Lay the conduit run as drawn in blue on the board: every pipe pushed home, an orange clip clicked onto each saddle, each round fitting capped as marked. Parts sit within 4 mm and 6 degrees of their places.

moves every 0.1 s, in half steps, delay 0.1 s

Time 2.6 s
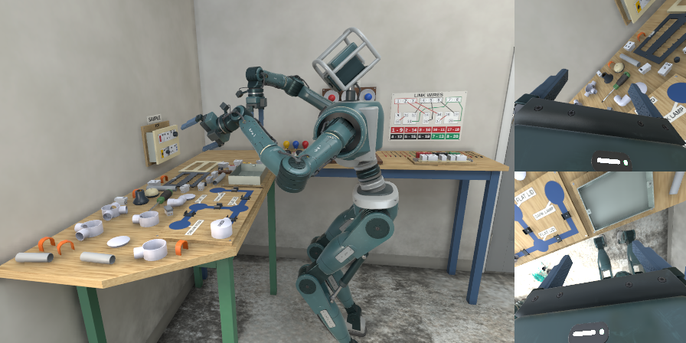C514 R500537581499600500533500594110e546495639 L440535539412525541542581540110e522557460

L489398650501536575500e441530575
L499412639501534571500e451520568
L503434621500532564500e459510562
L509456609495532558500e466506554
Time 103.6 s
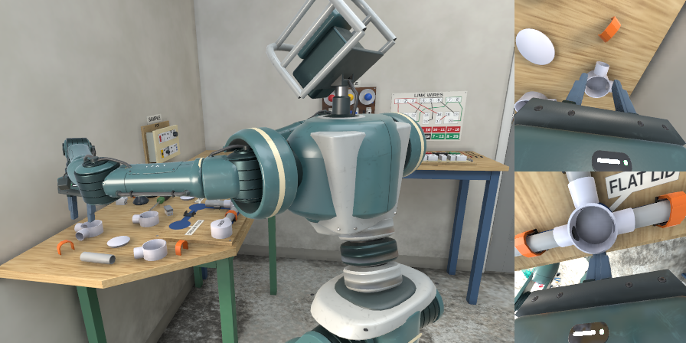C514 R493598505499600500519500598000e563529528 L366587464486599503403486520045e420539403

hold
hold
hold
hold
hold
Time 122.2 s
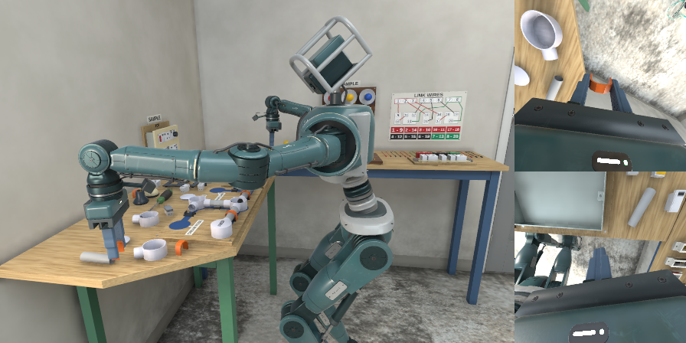C514 R516568628494600499489501599000e587535652 L422582404500600499511499401036e497536408

hold
hold
hold
hold
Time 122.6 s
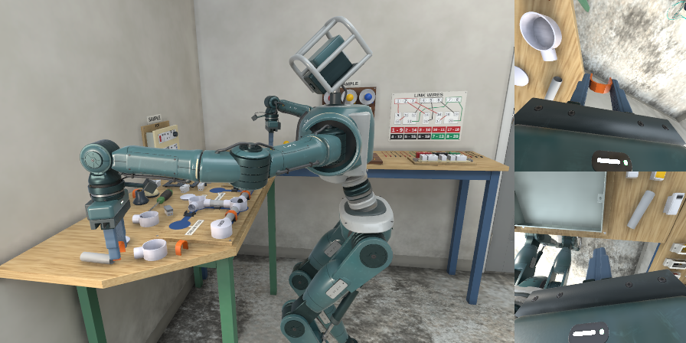C514 R515568628494600499489500599000e587535652 L422582404500600499511499401036e497536408

L506500517500502500500
L513500536
L524500564500504500500
L533500586500508500500
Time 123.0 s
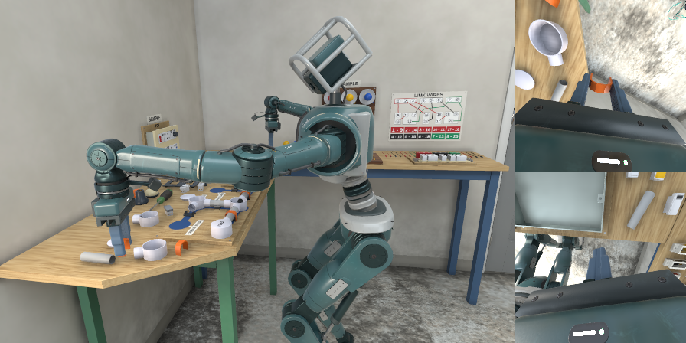C514 R515568628494600499489500599000e587535652 L425582411500600499509499400036e500537405

L538500597500510500500
L538500601502508499500
L538500601502508499500
L539500603501508497500
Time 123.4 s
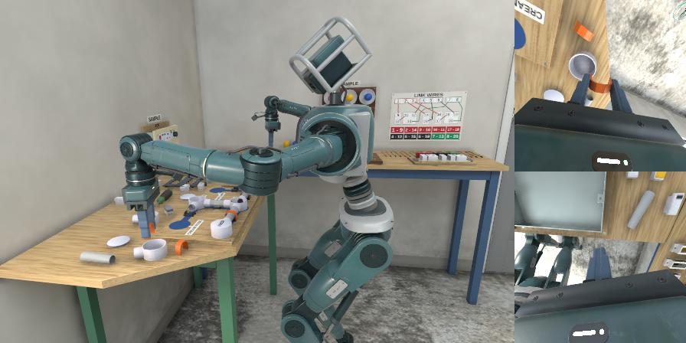C514 R515568628494600499489500599000e587535652 L433582433499600499502499400036e503538403

L538500601501508497500
L538500604500508500500
L537500602500510500500
L537500602502510499500e474498524
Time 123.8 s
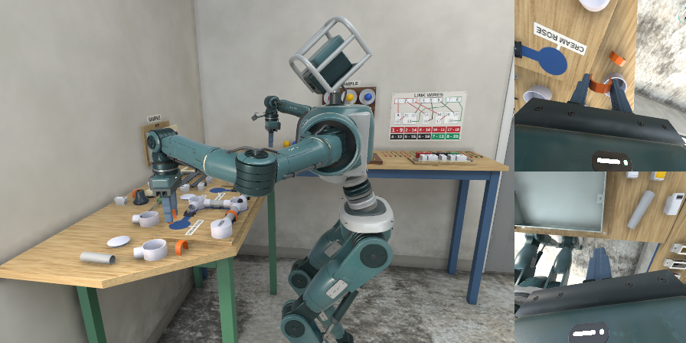C514 R515568628494600499489500599000e587535652 L442582455499600499496499400036e499539406

L537500602502508499500e468496531
L537500602500508500500e465500537
L538500601500508500500e464500540
L538500601500508500500
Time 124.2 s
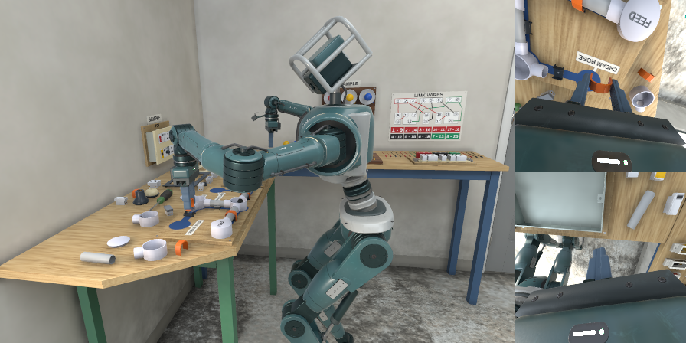C514 R515568628494600499489500599000e587535652 L450582477499600499490499401036e492538414

L538500600500508500500
L536500601502510499500
L537502602502510499500
L535508599500508500500
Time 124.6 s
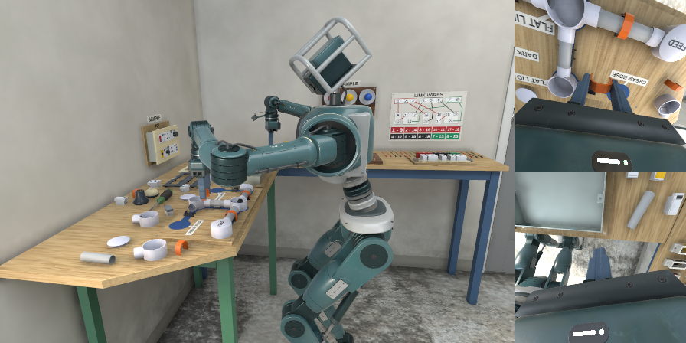C514 R515568628494600499489500599000e586535652 L458582499500600500483500401036e483539428

L531528581501506502500
L523544560503504501500
L511546532
L503536512500502500500
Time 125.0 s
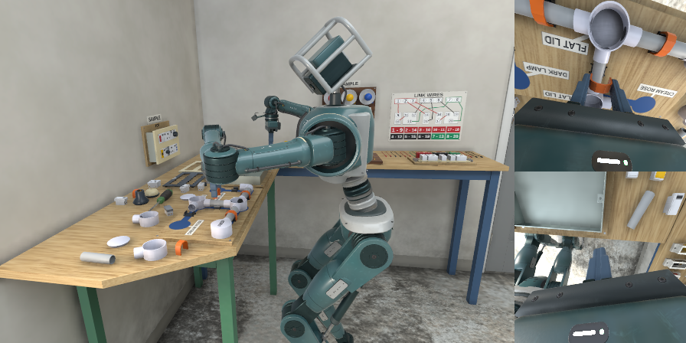C514 R515568628494600499489500599000e586535652 L464589512499600501480500402036e479542438

L500522500
hold
hold
hold
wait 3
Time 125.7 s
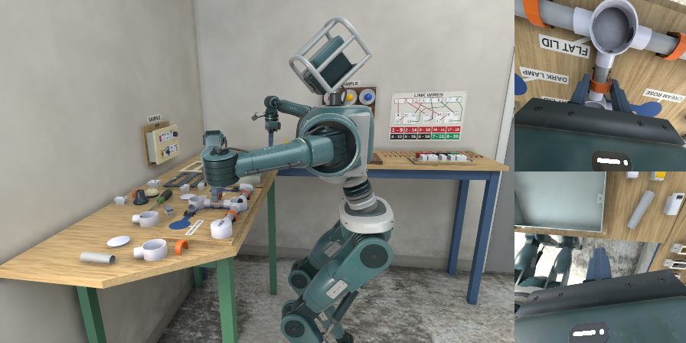C514 R515568628494600499489500599000e586535652 L464592512499600500479500402036e479544438

L499504498512500507500
L498508496525498515500
L500510496525498515500
L499510498520498514500
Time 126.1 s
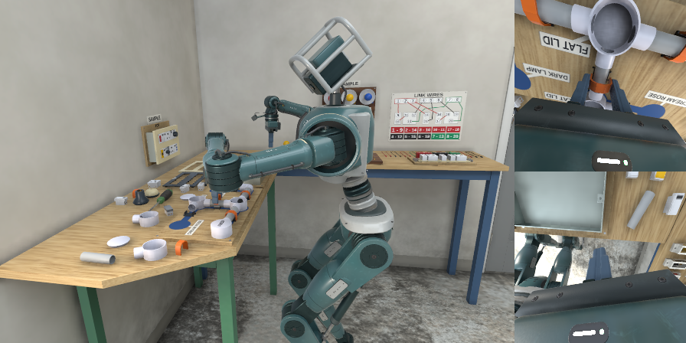C514 R515568628494600499489500599000e586535652 L463593512491599513480511403036e482546430

L500508504513498514500
L501504506504498513500
L503504505493498512500
L502506504486500511500
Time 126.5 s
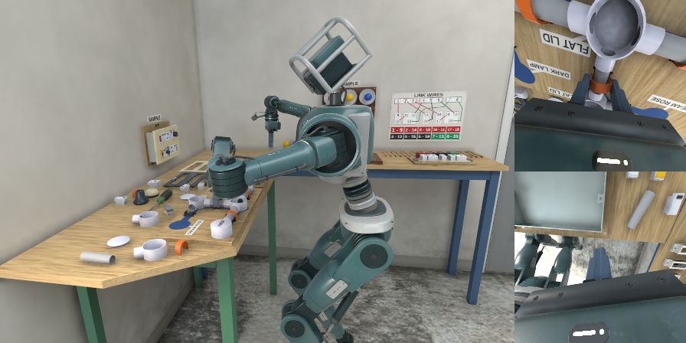C514 R515568628494600499489500599000e586535652 L463594512481597517480513403036e483547428

L502512504484500508500
L501514502484500503500
L504512500488500499500
L508506498495500494500
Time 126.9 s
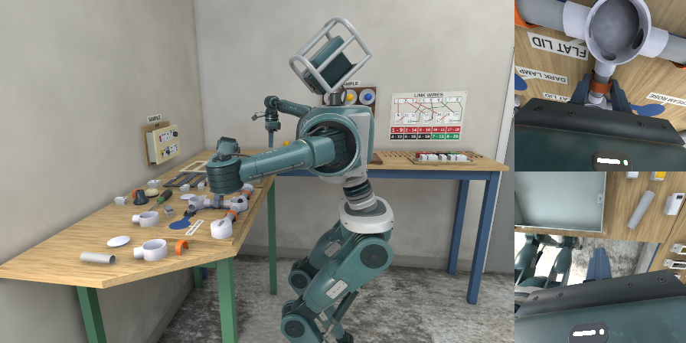C514 R515568628494600499489500599000e586535652 L464597512477597506479501402036e481547433

L505504497496500482500
L502504499494500470500
L500512500493500468500
L498518501497500475500
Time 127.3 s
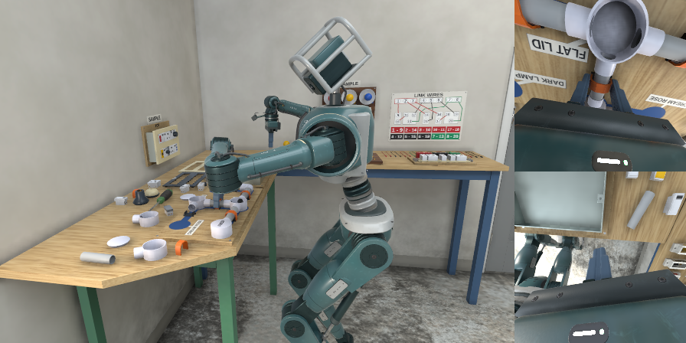C514 R515568628494600499489500599000e586535652 L464598512494600502480501402036e480547436

L498524501497500486500
L500530500
hold
L500530500
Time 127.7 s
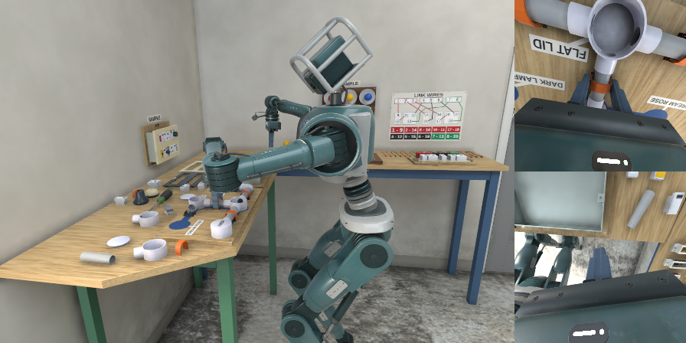C514 R516568628494600499489500599000e587535652 L464598512500600501480501402036e479547437

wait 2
L500518500
L500508500e500496500
L498502501e500494500
L498500501500500500514e500498500
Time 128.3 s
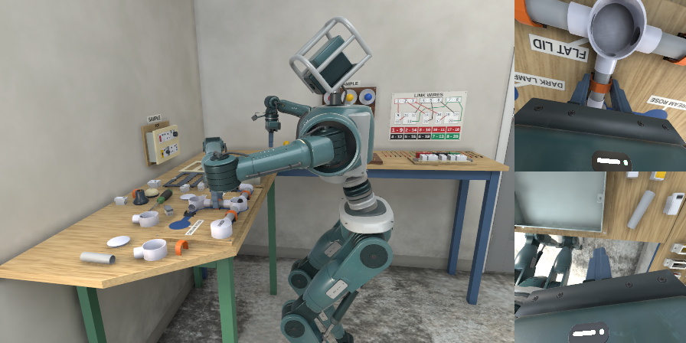C514 R515568628494600499489500599000e587535652 L464598512500600501480501402036e479546437

Le500500500
hold
hold
hold
hold
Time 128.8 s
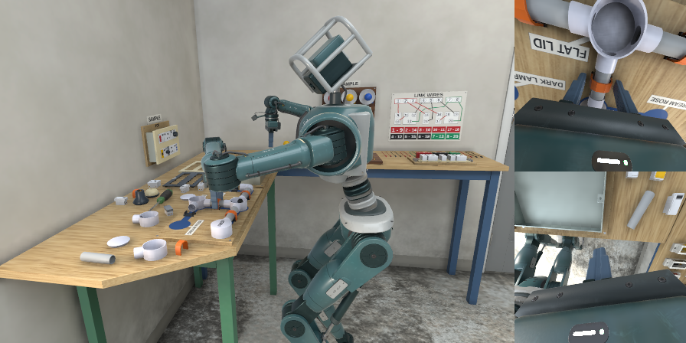C514 R515568628494600499489500599000e587535652 L464598512500600501480501402050e479546438

L500484500
L499466498
L495450494
L487446482501500502500
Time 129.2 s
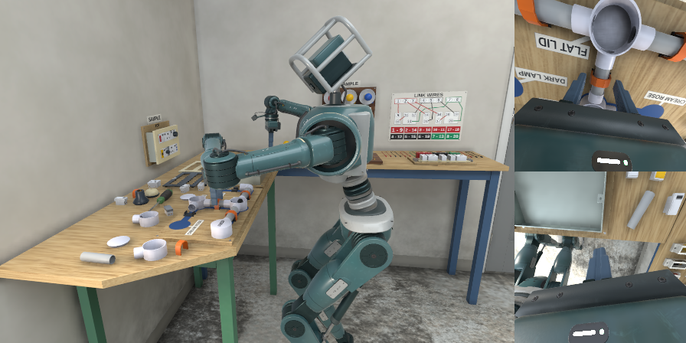C514 R515568628494600499489500599000e587535652 L463592512500600501480501402050e479544437

L466458452500500504500
L445474424501502506489
L436488409502502508500
L433498408502500508500
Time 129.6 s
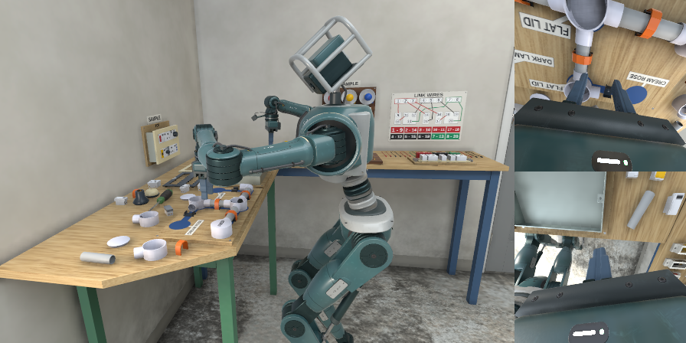C514 R515568628494600499489500599000e587535652 L453585498495600501479500402039e483540427

L433502408501500506500
L432504406502502508500
L435504407502502508500
L435502407502502508500
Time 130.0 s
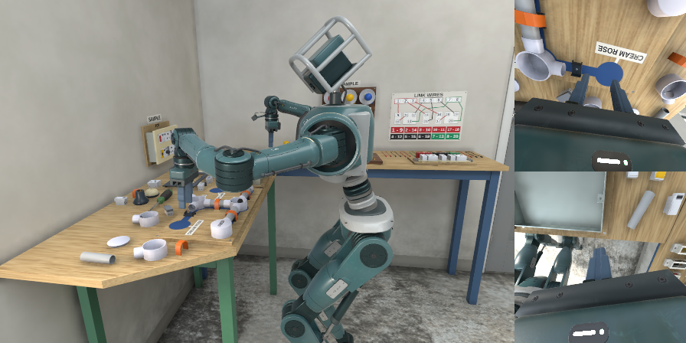C514 R515568628494600499489500599000e587535652 L438586478490599503478501402039e490541417

L433502408500502509500
L434504410500500509500
L433504408502500508500e511494486
L433502408502502508500e510490488
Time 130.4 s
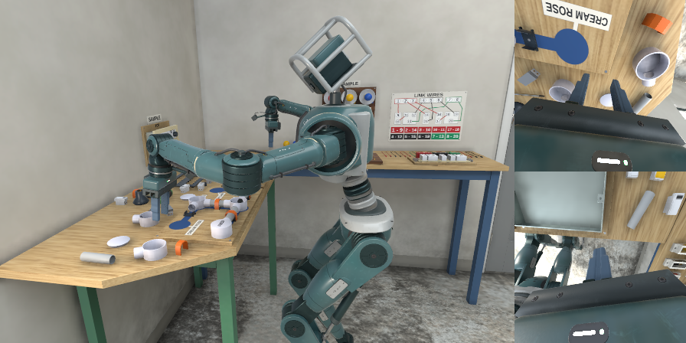C514 R515568628494600499489500599000e587535652 L423586458485599504477500403039e493540412

L435500407500502509500e505494496
L436502409500502509500
L435502414502502508500
L438504419502500508500
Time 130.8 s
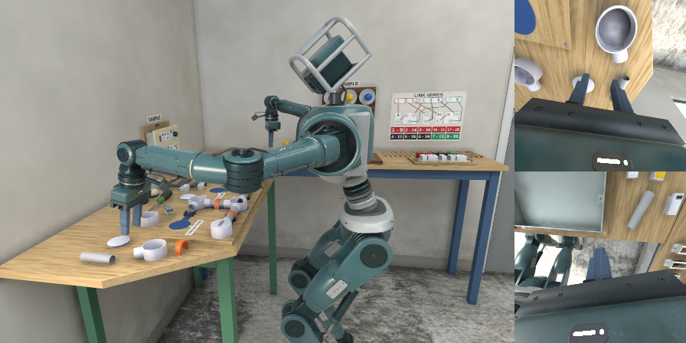C514 R515568628494600499489500599000e587535652 L409587438479598505476500403039e493540413

L455502440501500506500
L473500464500502504500
L486498485
hold
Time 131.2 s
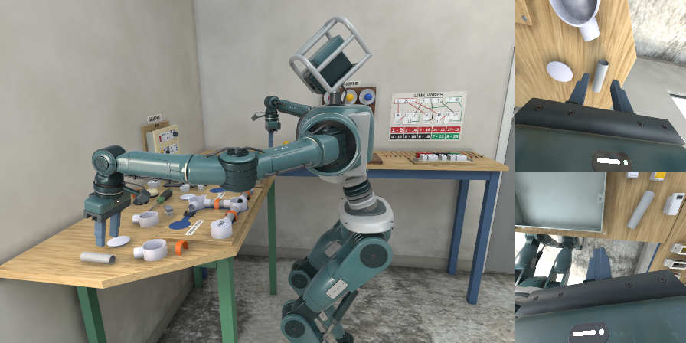C514 R515568628494600499489500599000e587535652 L402587429477597506475500403039e490539416

hold
hold
hold
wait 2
L500516500
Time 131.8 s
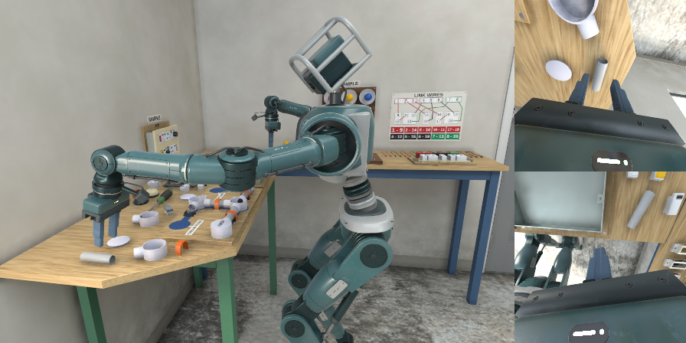C514 R515568628494600499489500599000e587535652 L402587429476597505475499403039e490539416

L500534500
L500554500500498500500
L498562501
L500552500
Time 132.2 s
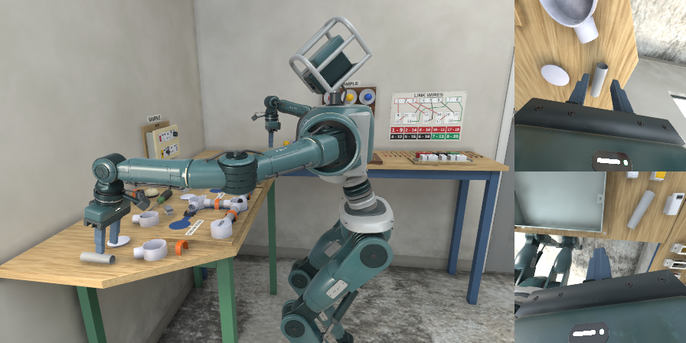C514 R515568628494600499489500599000e587535652 L402595429476597505476499403039e490543416

L500536500
L500518500
hold
hold
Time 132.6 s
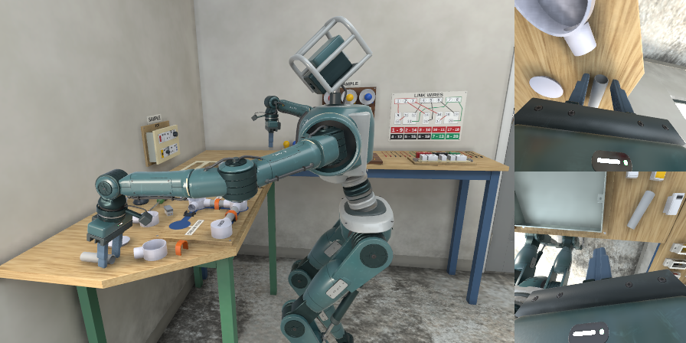C514 R515568628494600499489500599000e587535652 L402602429476597505476499403039e490545417

L500498500500500500461
hold
hold
hold
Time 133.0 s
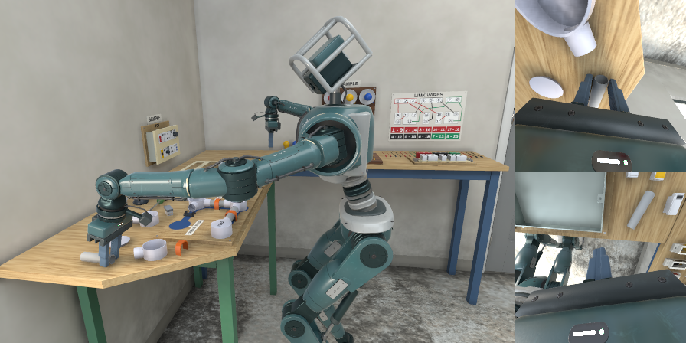C514 R515568628494600499489500599000e587535652 L402602429476597505476499403024e490545417

hold
hold
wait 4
R490500485500502500500 L500484500
R477500467 L501462502500502500500
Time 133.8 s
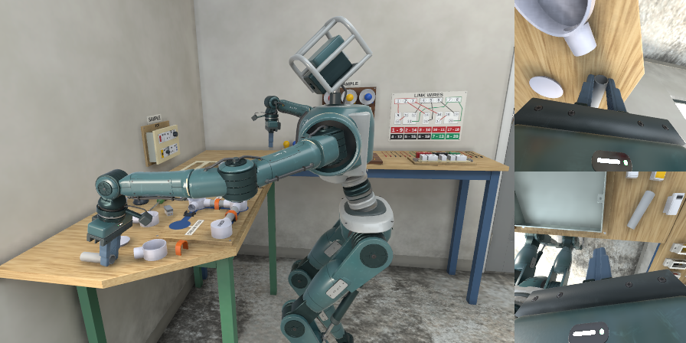C514 R515568627494600499489501599000e585534652 L402601429476597505476499403023e490545417

R458500442500504500500 L508436512500510500500
R444500423502506499500 L519422529500522500500
R438500410501508497500 L533434555500544500500
R436500406499508498500 L548458579500564500500
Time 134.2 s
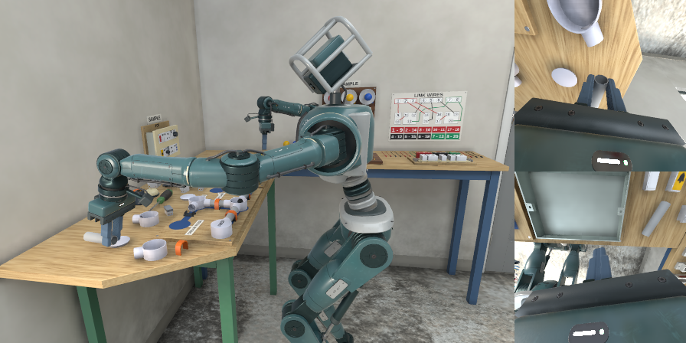C514 R504568611495600500493500600000e568528652 L406586435477597509459499409023e492540414

R437500408500508500500e394462474 L557482590500574500500
R437500408500508500500e397462466 L559494594500576500500
R435498407500508500500e397468457 L559500594501576497500
R435500407497508499500e399476449 L561502593501576497500
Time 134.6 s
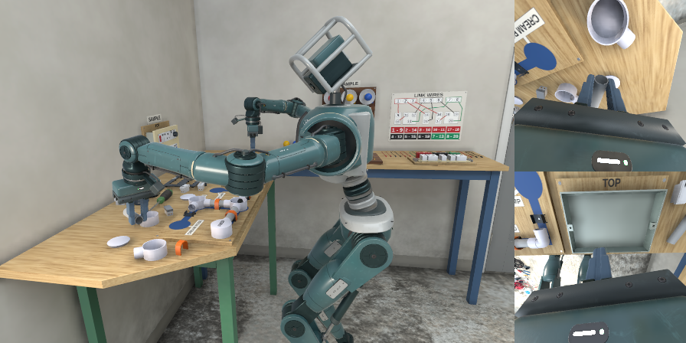C514 R490568591496600500500500600000e544521645 L418584455485597519417498444023e494540411

R437500408497508499500e404480440 L562502594502578499500
R437500408500508500500e410482435 L561504593500576500500
R437500408500506500500e416486428 L560508591500576500500
R437500408500506500500e422490422 L556514582499570498500
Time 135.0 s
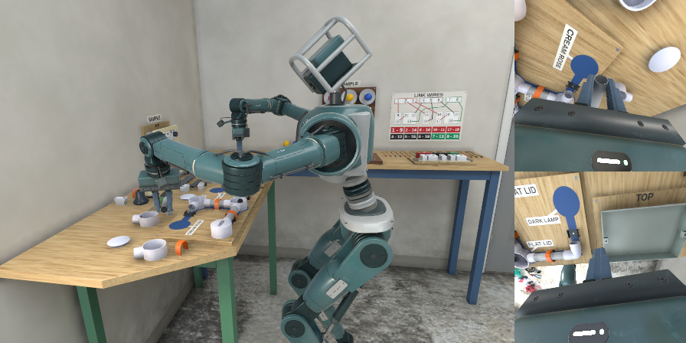C514 R477568571497600500505500600000e524517630 L432584475498597524400498498023e492541414

R437500408500508500500e428492417 L538536555501548497500
R437500408498508501500e435496412 L517554525502520499500
R436500406498508501500e441498406 L505554506
R435500407500508500500e445502398 L500540500500502500500
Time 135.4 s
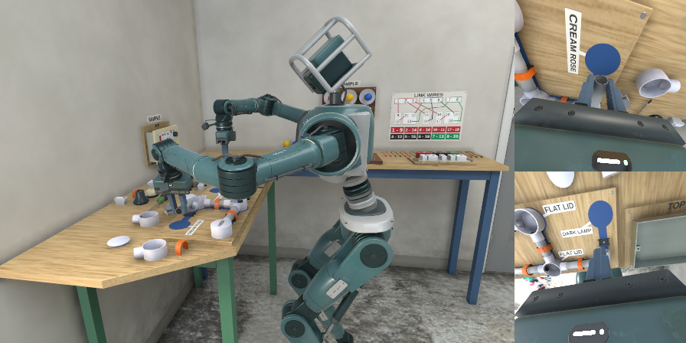C514 R463568551498600500511500599000e510516611 L437594482504597524402499520023e490545417

R436502409500508500500e455502395 L499522498
R438508410499506498500
R442528417500506500500
R449552427498506501500
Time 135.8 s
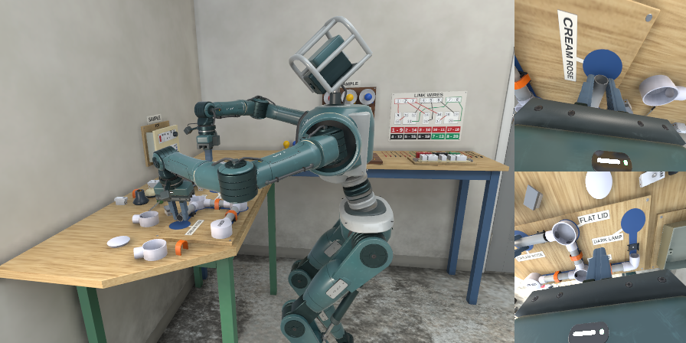C514 R450570531500600500517500599000e501518587 L437597482504597524402499521023e490546417

R466580457498504501500
R483596484
R493594499
R498580501
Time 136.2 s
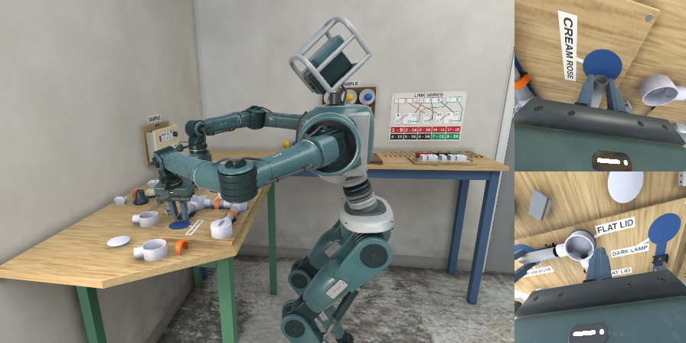C514 R446589525500600499519501598000e498529579 L437596482504597524402499521023e490546417

R501560502
R501540502
R499522503
hold
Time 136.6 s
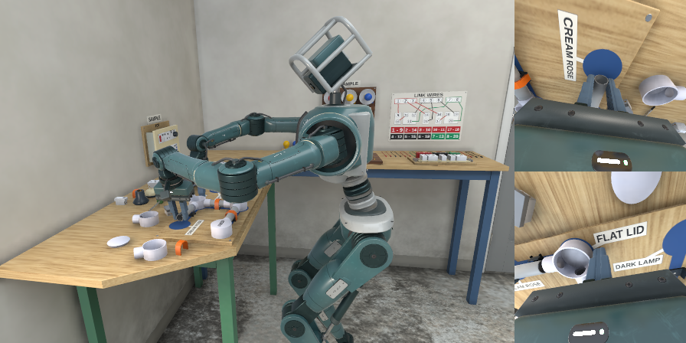C514 R446599525499600499518501598000e498534579 L437596482504597524402499521023e490546417

R500500500
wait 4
R499498498 L501506502500498500500
R498498496 L502510504
R499500494 L501508506
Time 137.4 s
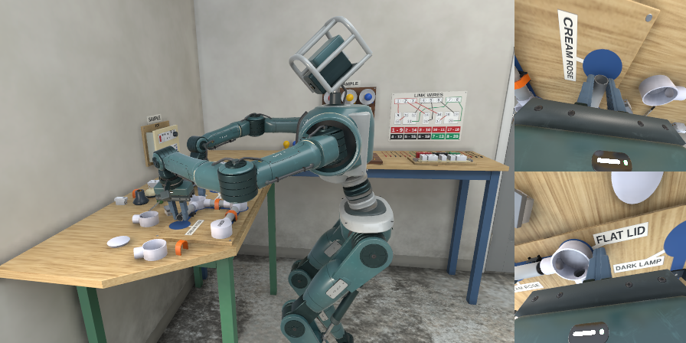C514 R446598525499600499518501598000e498534579 L437597482504597524402499520023e490547417

R499500494 L503502510
L502500513
R499500498 L502500513
L502500513
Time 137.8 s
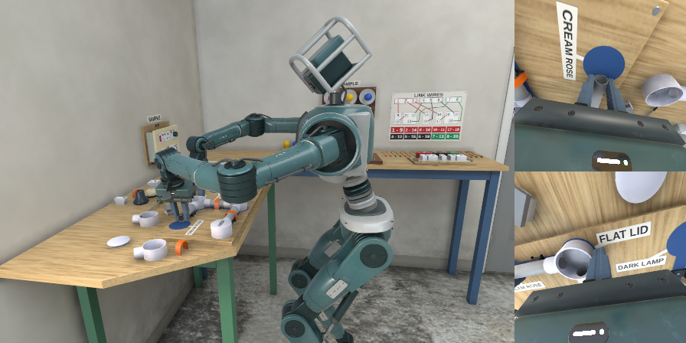C514 R446598524499600499518501598000e498534578 L438598485504597524402499520023e489547418

R499500498 L501500511
L501500506
hold
hold
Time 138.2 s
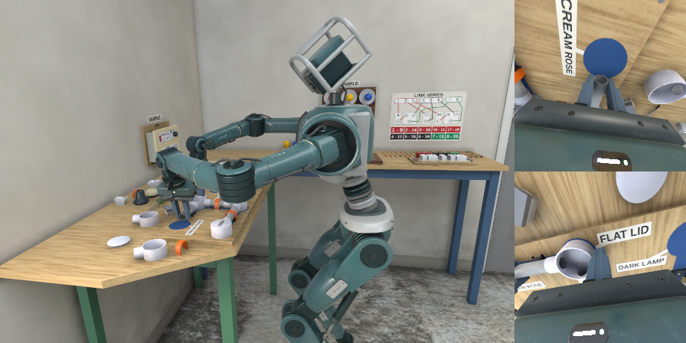C514 R445598524499600499518501598000e498534578 L438598486504597524402499520023e489547419

hold
L502500508
L504500518
R499500494 L504500522
R498500487 L503500521
